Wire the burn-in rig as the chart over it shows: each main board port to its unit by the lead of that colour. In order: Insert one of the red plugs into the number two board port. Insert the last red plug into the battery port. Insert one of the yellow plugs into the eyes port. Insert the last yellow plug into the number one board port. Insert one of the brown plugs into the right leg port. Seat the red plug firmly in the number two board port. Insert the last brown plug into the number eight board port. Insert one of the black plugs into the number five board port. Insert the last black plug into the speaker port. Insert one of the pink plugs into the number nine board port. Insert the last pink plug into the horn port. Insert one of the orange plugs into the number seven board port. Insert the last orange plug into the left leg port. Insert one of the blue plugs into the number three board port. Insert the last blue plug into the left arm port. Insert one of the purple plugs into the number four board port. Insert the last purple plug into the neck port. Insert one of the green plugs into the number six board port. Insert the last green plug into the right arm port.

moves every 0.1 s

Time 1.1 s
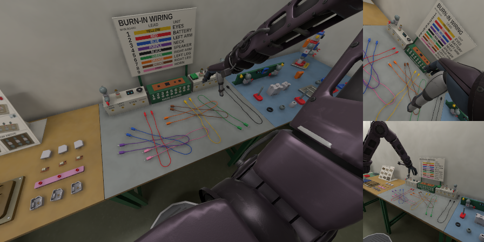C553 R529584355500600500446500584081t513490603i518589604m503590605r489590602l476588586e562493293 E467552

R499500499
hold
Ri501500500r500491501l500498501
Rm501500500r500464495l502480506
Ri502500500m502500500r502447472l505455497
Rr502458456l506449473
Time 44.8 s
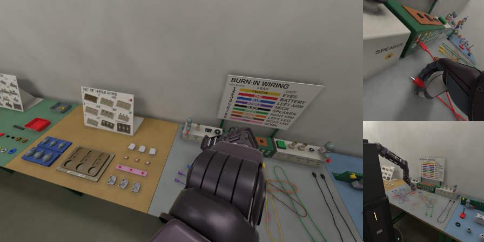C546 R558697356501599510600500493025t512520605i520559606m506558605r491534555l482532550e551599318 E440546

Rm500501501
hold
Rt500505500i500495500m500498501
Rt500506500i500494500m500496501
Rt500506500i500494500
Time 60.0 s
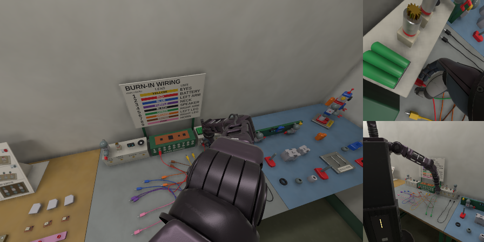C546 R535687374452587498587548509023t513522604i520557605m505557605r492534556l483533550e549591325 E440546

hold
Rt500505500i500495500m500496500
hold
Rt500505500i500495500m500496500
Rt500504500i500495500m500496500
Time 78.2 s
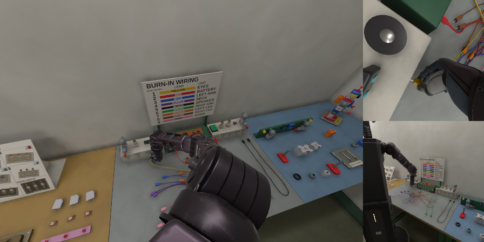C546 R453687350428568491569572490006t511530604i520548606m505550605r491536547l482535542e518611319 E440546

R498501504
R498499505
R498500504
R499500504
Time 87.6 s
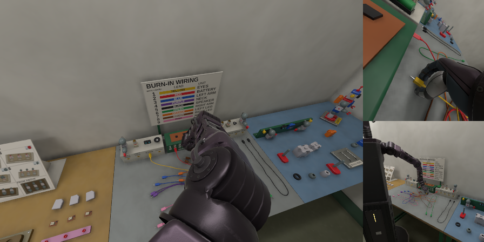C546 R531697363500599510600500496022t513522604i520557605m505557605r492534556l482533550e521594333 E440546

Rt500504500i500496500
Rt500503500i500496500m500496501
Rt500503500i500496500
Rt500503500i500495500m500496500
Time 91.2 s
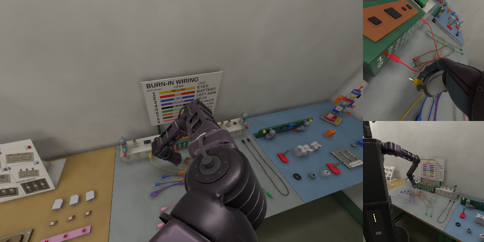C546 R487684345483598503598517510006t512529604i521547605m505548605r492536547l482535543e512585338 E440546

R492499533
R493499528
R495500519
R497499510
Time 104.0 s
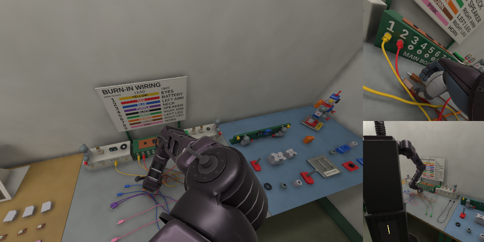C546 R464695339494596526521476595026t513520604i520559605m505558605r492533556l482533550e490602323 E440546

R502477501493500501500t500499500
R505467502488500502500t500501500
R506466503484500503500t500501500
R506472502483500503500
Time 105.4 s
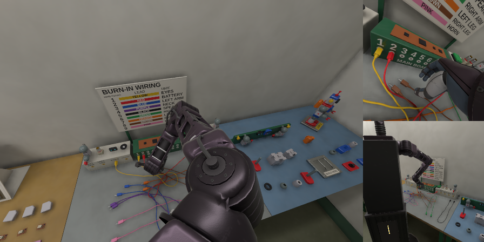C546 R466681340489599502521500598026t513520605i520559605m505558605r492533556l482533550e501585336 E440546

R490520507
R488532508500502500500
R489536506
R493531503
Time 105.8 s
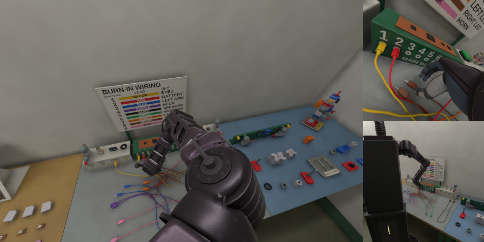C546 R462692343490599502523500597026t513520605i520559605m505558605r492533556l482533550e496593331 E440546

R497519501
R500509498
R500503496
R500501496m500501500
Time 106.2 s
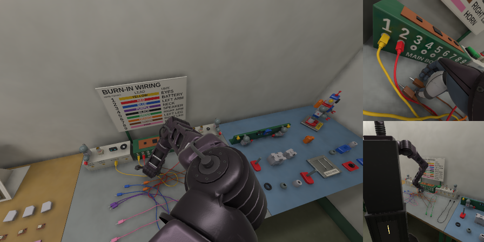C546 R461697343489599503523500597026t513520605i520559605m506559605r492533556l482533550e494596329 E440546

hold
hold
hold
Rt500506500i500495500m500496501
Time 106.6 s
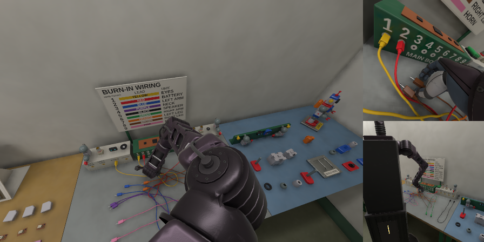C546 R461697343490599503523500597027t513520605i520559605m506560605r492533556l482533550e494597328 E440546

hold
Rt500505500i500495500
Rt500505500i500495500m500495500
Rt500505500i500495500m500495500
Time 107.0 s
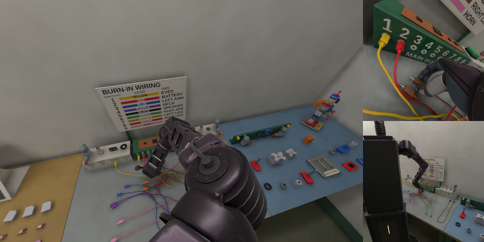C546 R461697343490599503523500597016t513526605i520553606m506557605r492533556l482533550e494596329 E440546

Rt500505500i500494500m500495500
Rt500505500i500494500m500495500
Rt500500499i500499499m500495500
Rm499495500
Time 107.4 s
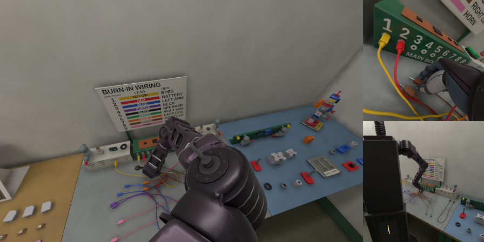C546 R461697343490599503523500597009t513529605i521550606m506552605r492533556l482533550e494596329 E440546

Rt501509497i499494498m499499499
Rt501517495i498491498m499497498r500500498l500500498
Rt502522492i498489497m500494497
R500498499i497488496r500500497
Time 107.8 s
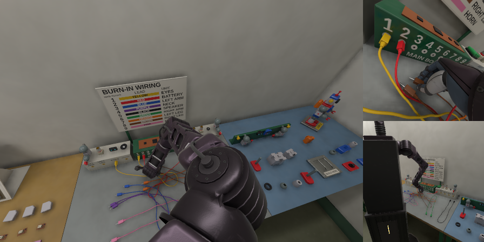C546 R461697343489599503523500597007t512531604i520549606m505551604r492533554l482533549e494597328 E440546

R501491499t503519493l501500498e499492505
R505479499499503500500t503518494r500500498
R515461499498508500500t504513496i499491497m499494498r500500498l501500498
R527451498495515500500t504515495i499490497r500500498l500500498
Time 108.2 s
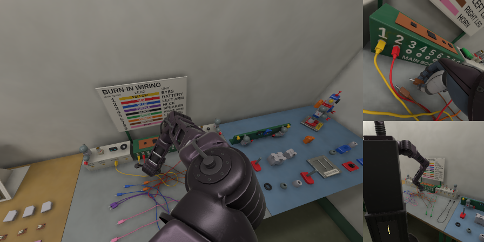C546 R464690342490599502528501596007t511531605i520549606m505552605r492533552l483533547e497590333 E440546

R541452499493522501500t504517494i498489496m499492497r500500498l500500498
R552462499491528502500t504519492i497488495m500492496r499500498l500500498
R558475501491531503500r499501498
R559485503490533504500l500501499
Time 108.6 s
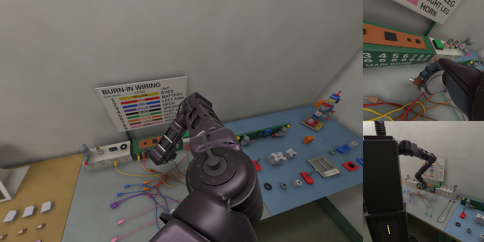C546 R481674342486599495558512581006t511531605i521548606m505551605r492533549l482533544e515578340 E440546

R560493503491533504500r500501499l500501499
R559497503491533506500t505518493i497489496r500501499
R562502503492532507500t504514496i497491497m500495498l500501499
R563506503493531507500r500501499
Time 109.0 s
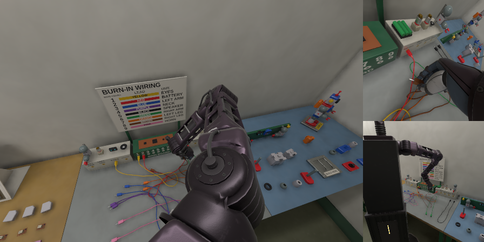C546 R504673343475596492585526546006t512531605i521549606m505551605r492535548l482534543e534571339 E440546

R564514502495529507500t504514495r500501499
R560520504496525506500t504516494i498489496m499494497r500501499
R546524509498518505500t504518493i498488495m499493497
R530523512499512503500t504519492i497487495
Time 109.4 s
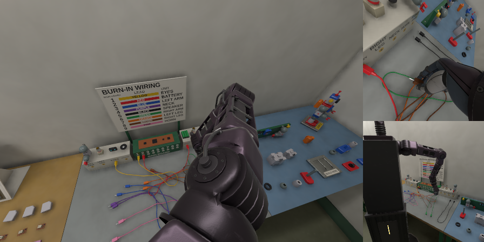C546 R526680346465593497592536514006t512531605i521549606m505551605r492536547l482535543e543569337 E440546

R514515508m500493497
hold
R500500500500500500500t504518493
R499499499t503513495i497490496m500496498
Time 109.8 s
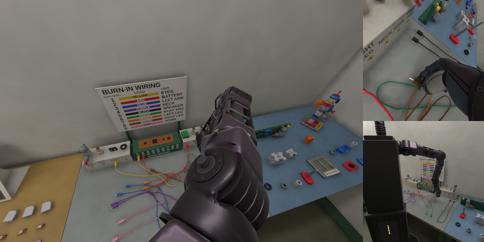C546 R530684348463593498593537509006t512531605i521549606m505550605r492536547l482535543e542571336 E440546

hold
hold
hold
hold
R498499499
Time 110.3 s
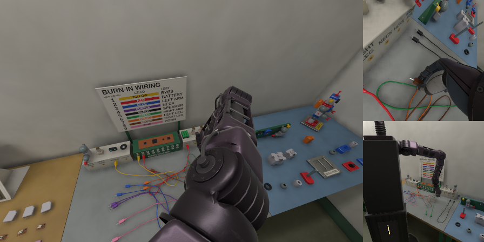C546 R530684348463593498592537509007t512531605i520549606m505550604r492536547l482535543e542571337 E440546

hold
hold
hold
R496500513499501499500
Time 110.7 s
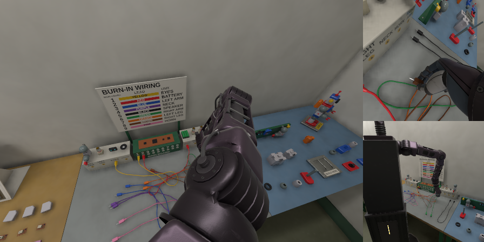C546 R530684348463593498592537509007t512531605i520549606m505550604r492536547l482535543e542571337 E440546

R492499526e487503504
R489499535498502499500
R489499535t503516494i498489496m500496498
R491500530499502500500t503518494i498488496m500495498
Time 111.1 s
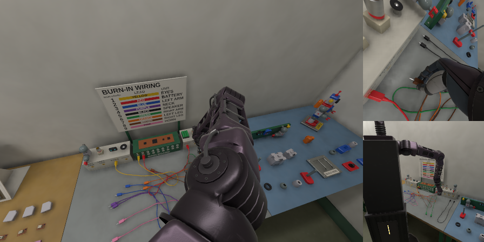C546 R527684360464593497593536506006t512531605i520549606m505550604r492536547l482535543e536573338 E440546

R494499522499501500500t503519493i498487495m500494498
R497499512
R498499504
Rt503513495i498490496m500496498
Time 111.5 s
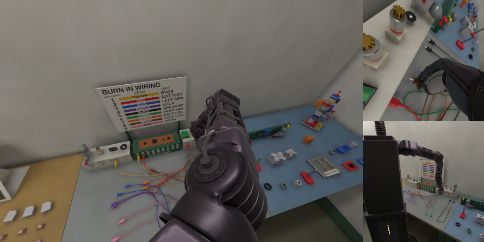C546 R525684366464593496593536504006t512531605i520549606m505551605r492536547l482535543e534575338 E440546

hold
hold
R500503502499502499500
R499507505498504499500
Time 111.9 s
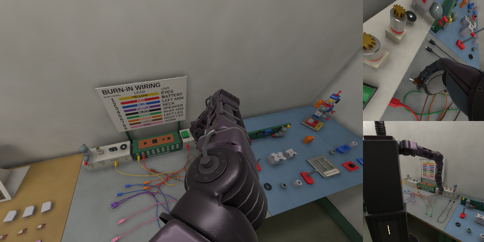C546 R525684366464593496593536504006t512531605i521548606m506551604r492536547l482535543e533575338 E440546

R498508506
R498506505499503500500t503515495i497490496m499495498
R499503504t503514495m499496498
R499501504
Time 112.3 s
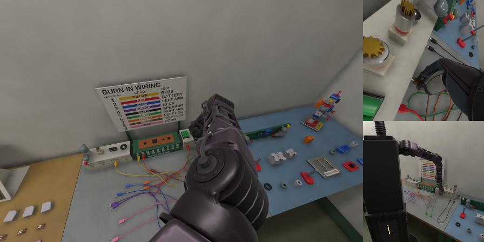C546 R525687368464593496593536499006t512531605i520549606m505550604r492536547l482535543e530580338 E440546

R498499505
R498499505
R498499504
R498499503
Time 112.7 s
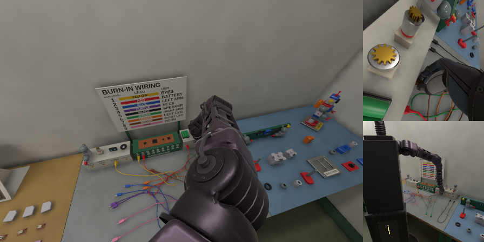C546 R524687371464593496593536499006t511531604i520549606m505551604r492536547l482535543e529581338 E440546

R498499503
R498499503t505516495i498489496m500495498
R498499503t505517494i498488496m500494498
Rt506519493i498487495m500493497
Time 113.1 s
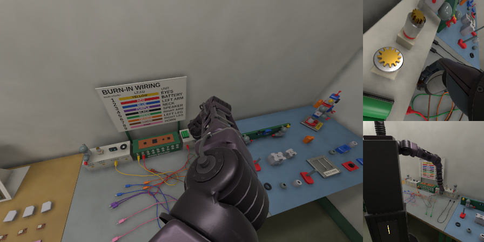C546 R524687372464593495593536499006t511531604i520549606m504551604r492536547l482535543e528581338 E440546

hold
Rm500492497
hold
R498499501t507528486i496482492m500487494r500500501
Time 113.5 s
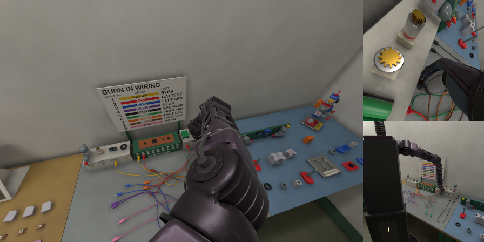C546 R524687372464593495593536499006t511531604i520548606m504551605r492536547l482535543e528582338 E440546

R499499500t509538476i494477487m500482490
R499499500i496476487r500501500
R498499502t510538475
R497498504t509539475i495478489
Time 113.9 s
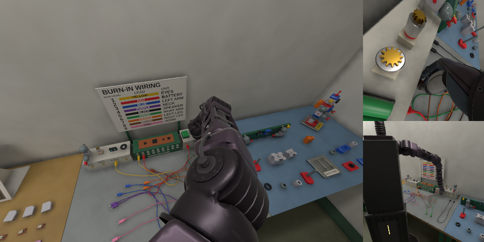C546 R524687372464593496593536499004t510532604i520548606m502550604r492536547l482535543e528581338 E440546

R496498506
R495499507
R494500507
R493499507
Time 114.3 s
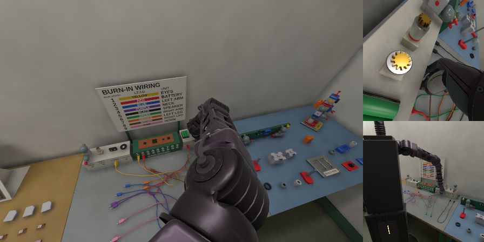C546 R523687374465593495594535499004t508533604i521548606m502551604r492536547l482535543e526583338 E440546

R493497507501500500500
R494496508
R496497508
hold
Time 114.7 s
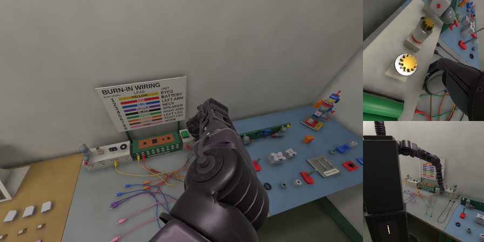C546 R523687375465594495594535499004t508534604i521549606m501551604r492536547l482535543e526583338 E440546

R498499505
R498500505
hold
hold
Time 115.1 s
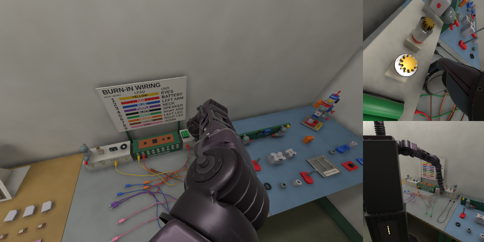C546 R523687375465594495594535499004t508534604i521549606m501551605r492536547l482535543e526584338 E440546

R499499501
R501499498
R502499496
R502499494
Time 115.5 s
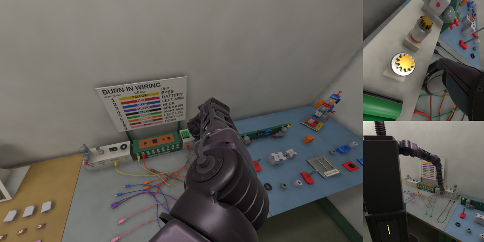C546 R524687374465593496593535499004t509533604i522548606m502551604r492536547l482535543e527583337 E440546

R502499494
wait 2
Rt508538476
Rt506529485i495484493m502488494r500499501l500500501
Rt503507497i498497498m502498499r500499503l500499503
